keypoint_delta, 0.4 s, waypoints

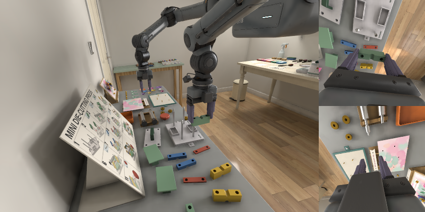R -107 308 918, 0 100 0, -97 0 -23, 41. L 139 294 506, 0 100 0, 96 0 29, 73. Base. Camera 439, -3 42 90, 100 7 0

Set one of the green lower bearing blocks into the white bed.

R500500500500501500500501500 L438492650491499492510499508 B500500500
